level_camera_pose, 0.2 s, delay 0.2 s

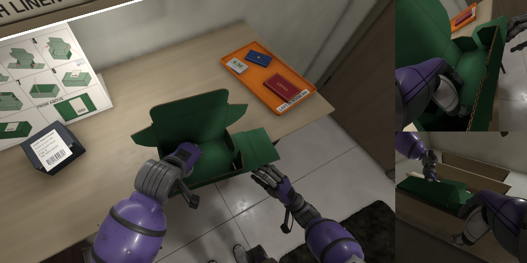R 184 653 187, -75 18 63, -14 -98 12, 44, tips 15 17 125, 21 76 126, 4 76 125, -12 76 122. L -31 582 190, -4 100 3, -46 1 -89, 50, tips 15 -13 124, 21 -77 125, 4 -79 125, -13 -80 121. Base. Camera 1500, -1 88 47, 100 1 0
R546663297425518563486402512044t500500500i500500500m500500500r500500500 L492646298496600503454501411050t500500500i500500500m500500500r500500500 B500500500

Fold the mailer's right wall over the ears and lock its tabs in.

R546649299419528551476404514043i500500499m500499500 L492648297496600502454500411051t500499500i501495500
